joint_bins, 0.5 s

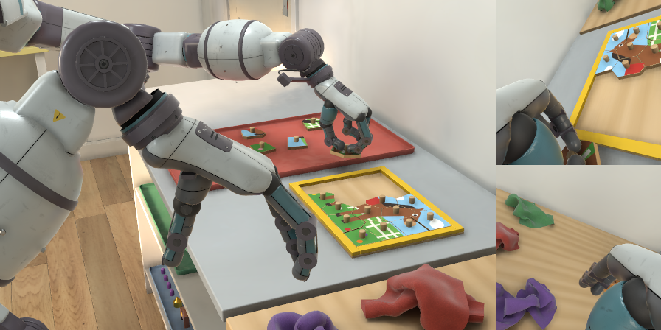R joints 63 54 -8 118 53 -98 27, 681 -397 263, 0 0 -100, 100 0 0, 119, tips 21 -14 152, 30 130 154, 6 130 155. L joints 74 57 -44 90 63 -58 1, 817 402 50, 2 4 -100, -93 37 0, 0, tips 24 -44 133, 27 -70 135, 9 -56 78. Torso joints 410. Base. Camera 787 -1025 654, -13 90 -41, 99 12 -4

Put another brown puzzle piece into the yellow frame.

128 128 128 128 128 128 128 255 128 128 128 128 128 128 128 128 128 142 112 119 115 170 113 50 0 128 128 128 128 128 128 128 128 128 127 128 128 128
